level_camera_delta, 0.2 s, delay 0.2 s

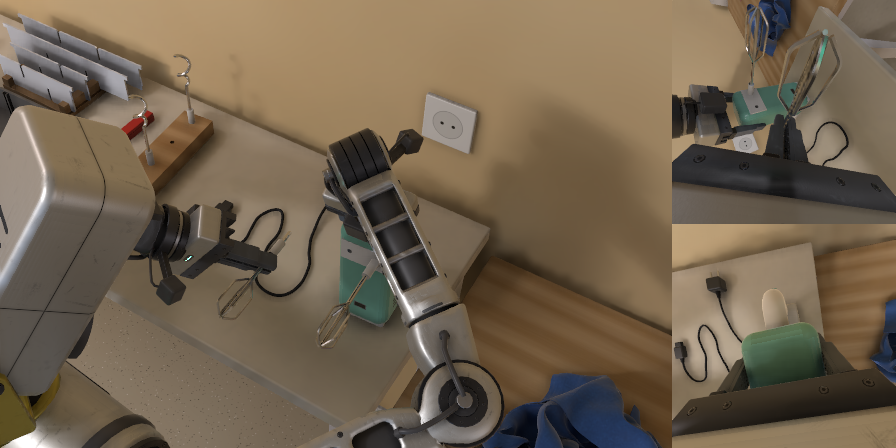R 68 827 736, 17 93 31, 88 0 -47, 76. L -83 818 675, 83 55 12, -56 81 19, 4. Camera 972, 1 74 67, 100 -1 0

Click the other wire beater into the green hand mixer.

R500500500499500500490 L510508466511504497496
